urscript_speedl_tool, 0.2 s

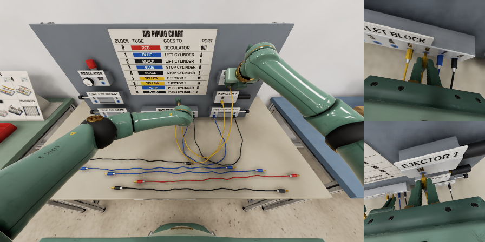R 217 289 496, -2 74 68, 100 1 2, 12. L -1 509 495, -1 74 67, 100 1 0, 12. Base. Head 0 47. Camera 1385, 0 73 68, 100 0 0

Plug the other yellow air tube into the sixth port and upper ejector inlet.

speedl(in_tool([0.000, 0.000, 0.000, 0.00, 0.00, 0.00]), a=5) # right
rq_move(255) # right
speedl(in_tool([0.000, 0.004, 0.002, 0.00, 0.00, 0.00]), a=5) # left
rq_move(255) # left
set_base([0.000, 0.000, 0.00])
set_head([0.00, 0.00])
